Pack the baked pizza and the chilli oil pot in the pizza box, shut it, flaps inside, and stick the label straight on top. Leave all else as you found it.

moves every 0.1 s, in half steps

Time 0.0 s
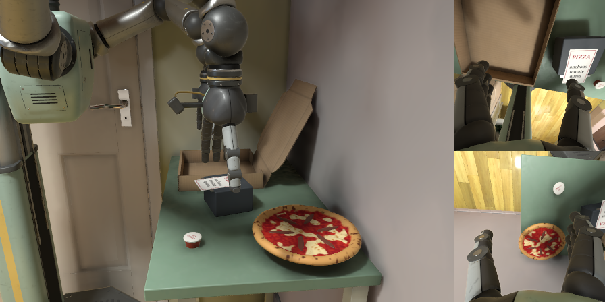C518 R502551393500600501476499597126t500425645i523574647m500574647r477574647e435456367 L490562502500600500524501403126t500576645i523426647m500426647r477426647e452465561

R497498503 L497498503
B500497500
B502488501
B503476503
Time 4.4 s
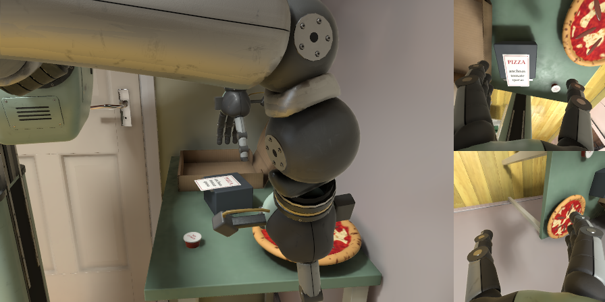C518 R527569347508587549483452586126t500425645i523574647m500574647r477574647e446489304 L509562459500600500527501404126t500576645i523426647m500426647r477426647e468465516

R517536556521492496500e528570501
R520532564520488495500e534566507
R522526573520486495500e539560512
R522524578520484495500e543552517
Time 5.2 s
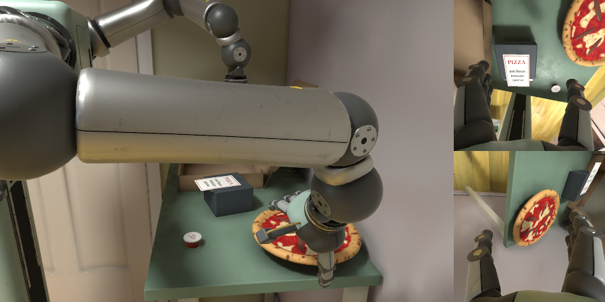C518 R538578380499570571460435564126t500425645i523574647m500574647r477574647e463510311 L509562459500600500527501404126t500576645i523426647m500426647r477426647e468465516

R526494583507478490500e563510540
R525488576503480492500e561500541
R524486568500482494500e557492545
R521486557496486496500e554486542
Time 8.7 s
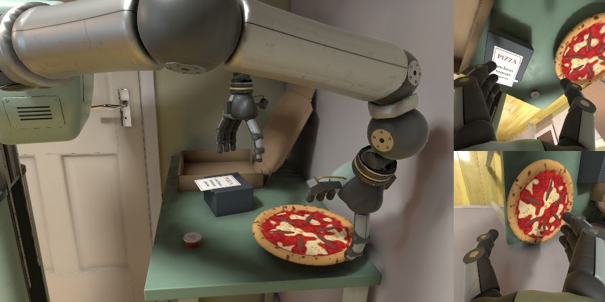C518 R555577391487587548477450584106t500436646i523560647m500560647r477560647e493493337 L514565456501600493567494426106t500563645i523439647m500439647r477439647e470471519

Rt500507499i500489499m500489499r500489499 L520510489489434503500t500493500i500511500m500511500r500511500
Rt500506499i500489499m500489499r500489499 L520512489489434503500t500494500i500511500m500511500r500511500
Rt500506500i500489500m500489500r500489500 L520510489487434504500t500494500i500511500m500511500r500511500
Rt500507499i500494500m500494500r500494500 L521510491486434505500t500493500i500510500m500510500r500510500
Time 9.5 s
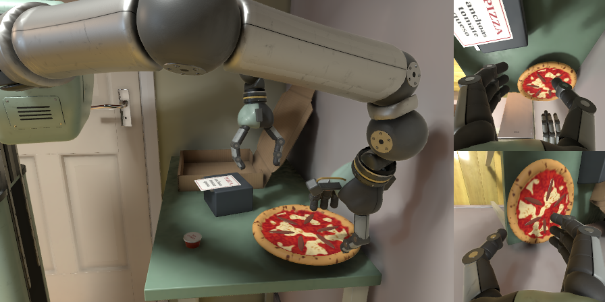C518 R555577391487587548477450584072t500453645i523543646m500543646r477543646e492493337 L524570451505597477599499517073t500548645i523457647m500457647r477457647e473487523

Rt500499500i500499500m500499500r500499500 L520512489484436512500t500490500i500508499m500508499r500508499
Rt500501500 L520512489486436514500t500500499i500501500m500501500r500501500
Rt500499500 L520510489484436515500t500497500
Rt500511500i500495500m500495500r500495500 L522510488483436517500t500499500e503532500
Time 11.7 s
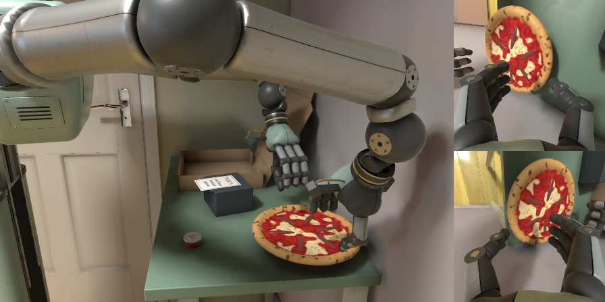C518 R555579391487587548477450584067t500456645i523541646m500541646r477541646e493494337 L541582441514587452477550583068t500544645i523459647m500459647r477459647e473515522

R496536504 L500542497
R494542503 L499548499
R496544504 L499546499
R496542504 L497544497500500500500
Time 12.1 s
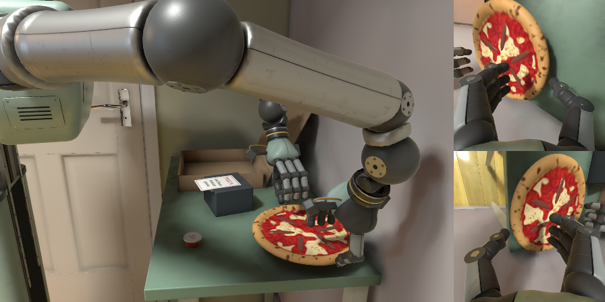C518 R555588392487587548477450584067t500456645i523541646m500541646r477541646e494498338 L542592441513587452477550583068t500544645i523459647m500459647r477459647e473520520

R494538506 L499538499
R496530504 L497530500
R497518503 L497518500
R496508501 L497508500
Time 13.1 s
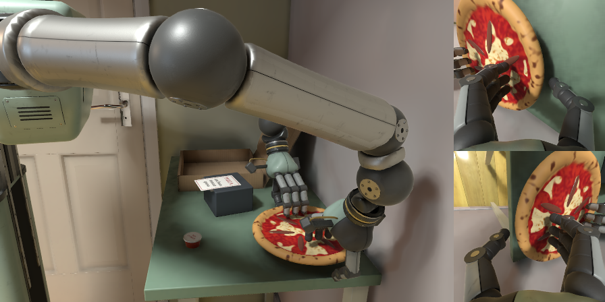C518 R554596392487587548477450584067t500456645i523541646m500541646r477541646e494502339 L542599440513587452477550583068t500544645i523459647m500459647r477459647e472524518

L494494503
hold
hold
hold
R497496503t500503500i500496500m500496500r500496500 L497498500t500497500i500503500m500503500r500503500
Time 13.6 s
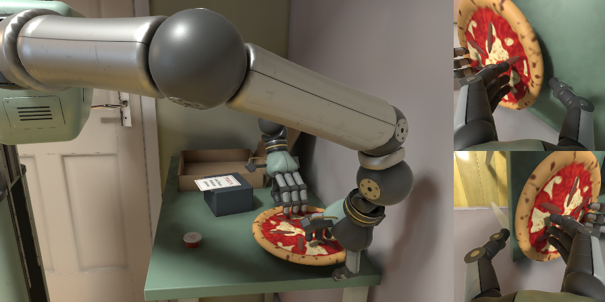C518 R554596392487587548477450584067t500456645i523541646m500541646r477541646e494502339 L541599440513587452477550583067t500544645i523459647m500459647r477459647e472524518

R497496506t500507500i500493500m500493500r500493500 L497498497t500493500i500507500m500507500r500507500
R496498507t500510500i500490500m500490500r500490500 L497498497t500490500i500510500m500510500r500510500
R496500507t500512500i500489500m500489500r500489500 L497500497t500488500i500512500m500512500r500512500
R496498507t500512500i500488500m500488500r500488500 L499500496t500488500i500512500m500512500r500512500
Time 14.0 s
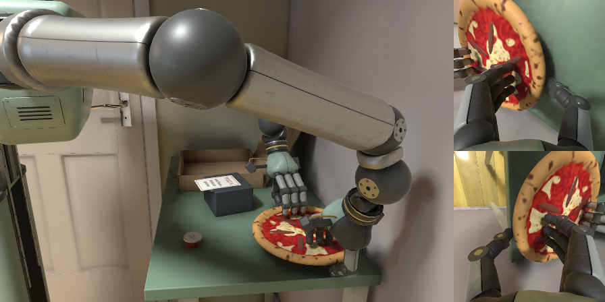C518 R554596393487587548477450584048t500465645i523531647m500531647r477531647e494502339 L541599439513587452477550583048t500534645i523469647m500469647r477469647e472524517

R494498508t500505500i500498500m500498500r500498500 L497500494t500498500i500501500m500501500r500501500
Rt500502499i500501500m500501500r500501500 L496498496t500495499i500502499m500502499r500502499
R494496508t500502499i500503500m500503500r500503500 L497496494
Rt500506499i500497500m500497500r500497500 Lt500494498i500503499m500503499r500503499
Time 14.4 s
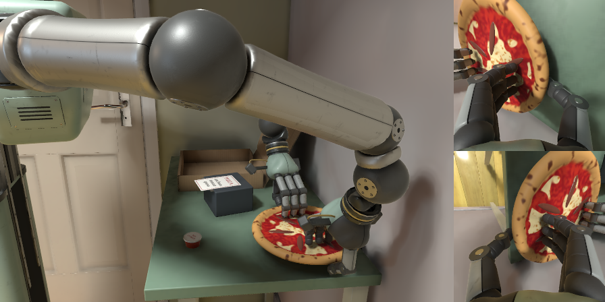C518 R554596394487587548477450584046t500465645i523530647m500530647r477530647e494502339 L542599438513587452477550584043t500533645i523472646m500472646r477472646e473524516

Rt500507499 Lt500494499
Li500502500
hold
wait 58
R496490507 L496490498
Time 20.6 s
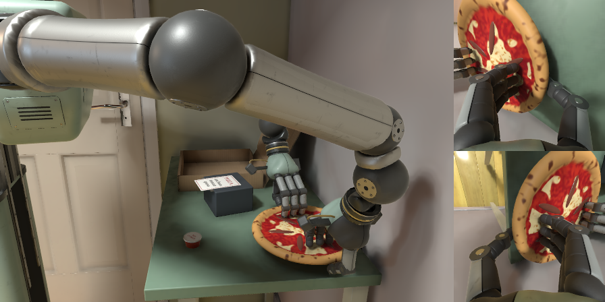C518 R554596394487587548477450584041t500467645i523526647m500526647r477526647e494503339 L542599439513587452477550584041t500532645i523474646m500474646r477474646e473524516

R494484508 L496484501
R494474511 L493474507e504482507
R491464514 L490464510
R488454520e499476501 L487454515
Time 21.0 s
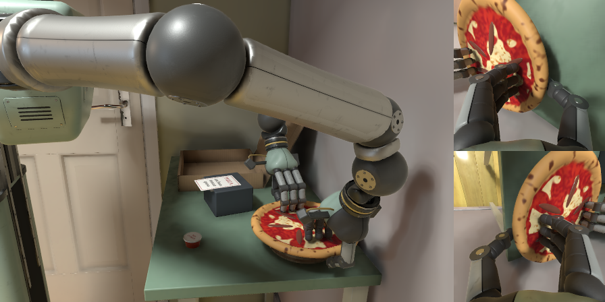C518 R553593395487587548477450584041t500467645i523526647m500526647r477526647e493501338 L541596440513587452477550584041t500532645i523474646m500474646r477474646e473521519

R484448524 L483448519
R481442529 L480442525
R478440535 L479440531
R473446542 L476446536
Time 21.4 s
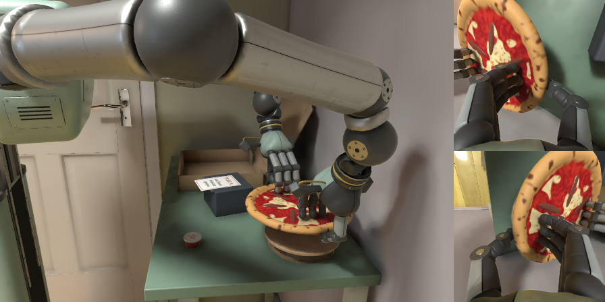C518 R550581400487587548477450584041t500467645i523526647m500526647r477526647e492496335 L537585445514587452477550583040t500532645i523474646m500474646r477474646e471517528

R472456546 L472456537
R475468540 L474466533
R481478529 L481478524
R488486517 L491488511
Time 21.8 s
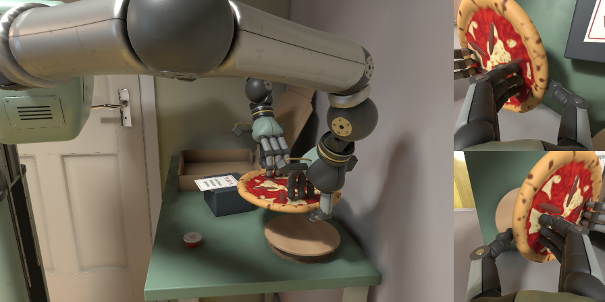C518 R545575407487587548477451584041t500467645i523526647m500526647r477526647e491494334 L533579452514587452477550583040t500532645i523474646m500474646r477474646e468516536

hold
L496494498
hold
hold
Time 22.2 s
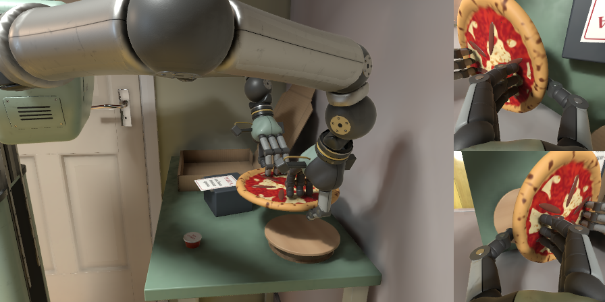C518 R545575408487587548477450584041t500467645i523526647m500526647r477526647e491494334 L533578453513587452477550583040t500532645i523474646m500474646r477474646e468516537

hold
hold
B499500502
B496499510
B491498524
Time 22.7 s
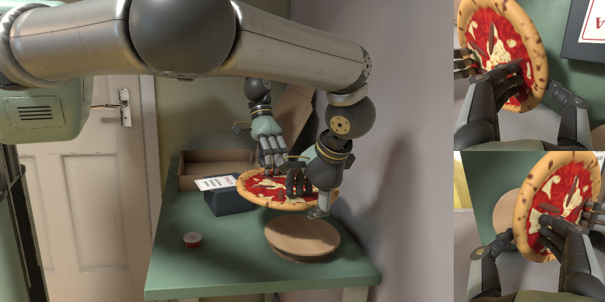C518 R545575409486587548476450583041t500467645i523526647m500526647r477526647e491494335 L532578454514587452476550583040t500532645i523474646m500474646r477474646e466516537

B485498539
B479497551
B475496560
L496494498 B473495568
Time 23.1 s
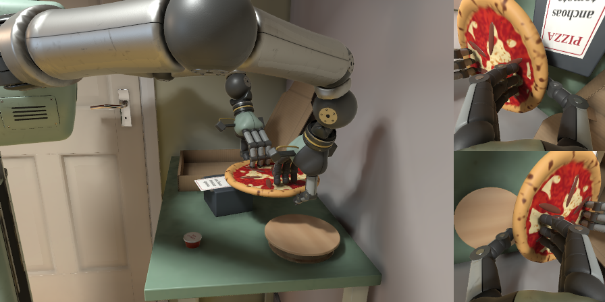C518 R540575429479587545464450579041t500467645i523526647m500526647r477526647e498494347 L520578471521587455464550579040t500532645i523474646m500474646r477474646e443516544

B472495572
B471495574
B471495572
B473495569
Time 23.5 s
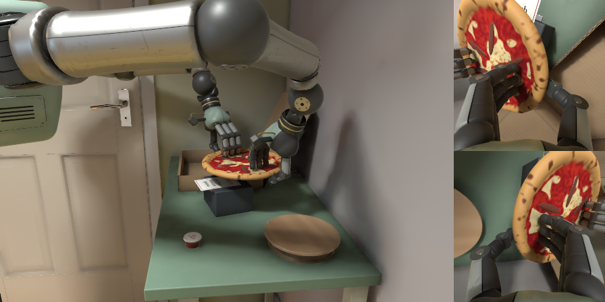C518 R527575456470587539448450569041t500467645i523526647m500526647r477526647e504494367 L499578493530587460448550569040t500532645i523474646m500474646r477474646e408516547

B476495562
B480496551
B484498541
B489499527
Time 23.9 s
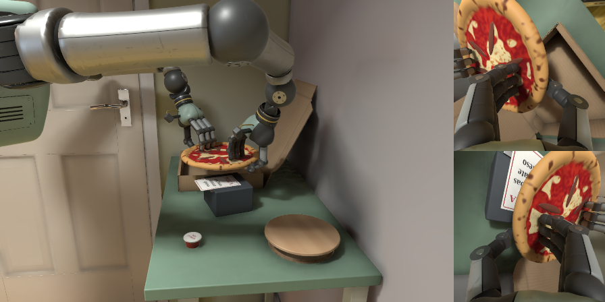C518 R515574472465587535438451561041t500467645i523526647m500526647r477526647e506494383 L482578505536587465438550560040t500532645i523474646m500474646r477474646e383516545

B495499512
hold
hold
hold
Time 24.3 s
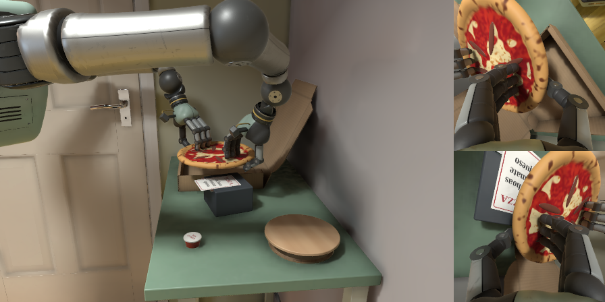C518 R513575476463587533436450559041t500467645i523526647m500526647r477526647e506494385 L478578507537587466436550558040t500532645i523474646m500474646r477474646e379516544

hold
hold
hold
hold
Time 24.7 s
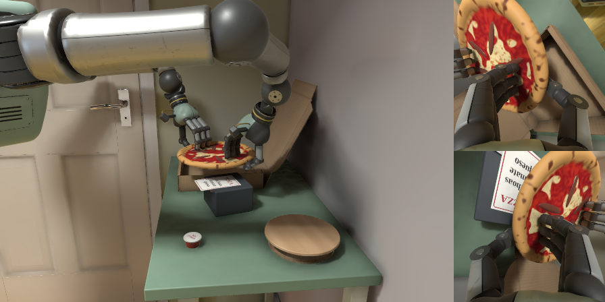C518 R512575476463587533436451559041t500467645i523526647m500526647r477526647e506494384 L478578507537587466436550558040t500532645i523474646m500474646r477474646e379516544

hold
R497496514 L500494508
R496496531501498501500 L498494524
R497494552 L497494544500498500500
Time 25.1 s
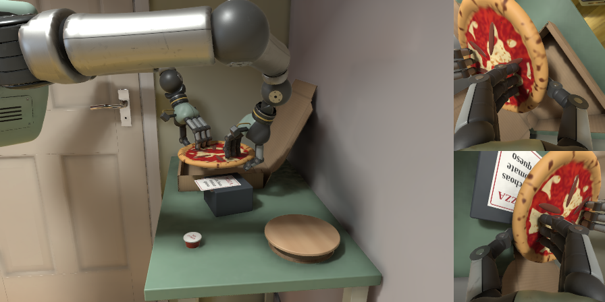C518 R513575478463587534436450558041t500467645i523526647m500526647r477526647e506494387 L478578510537587466436550558040t500532645i523474646m500474646r477474646e379515544

R500494569501496499500 L498496562500496500500
R499494581 L500496572
R499496583499496499500 L499496578501496499500
R499502581499496499500 L498500574501496499500
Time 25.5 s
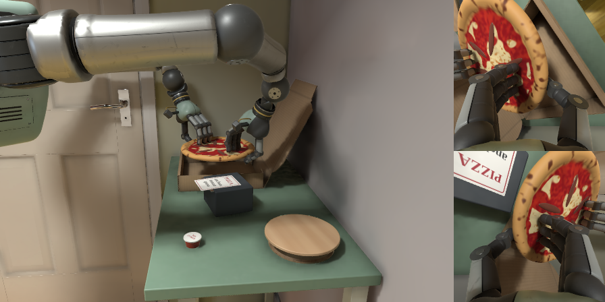C518 R513575494462587532435450557041t500467645i523526647m500526647r477526647e505494404 L478578525537587467434550557040t500532645i523474646m500474646r477474646e378513545

R500508575501496499500 L498508568
R497516564 L497518558500498500500
R497522552501498499500 L499522548500496500500
R498520538 L498520532
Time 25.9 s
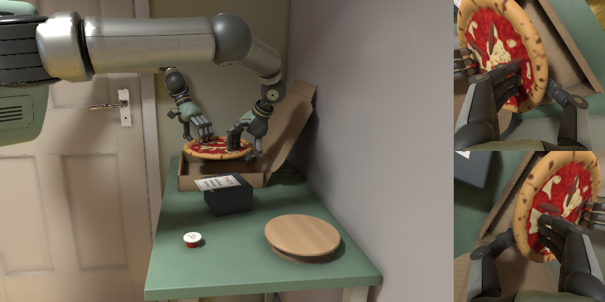C518 R514578507461586532434450556040t500467645i523526647m500526647r477526647e501496421 L478582537538587467433550555040t500532645i523474646m500474646r477474646e379512545

R497512525 L497512520
L497504508
R494496503
hold
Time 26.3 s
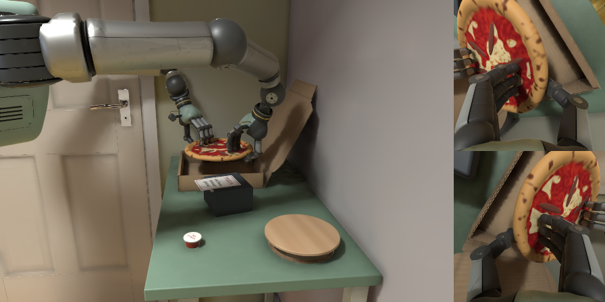C518 R514581511461586532433450555040t500468645i523526647m500526647r477526647e500498425 L478585541538587468433550555040t500531645i523474646m500474646r477474646e379513544

hold
hold
hold
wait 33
R496504498 L500502497
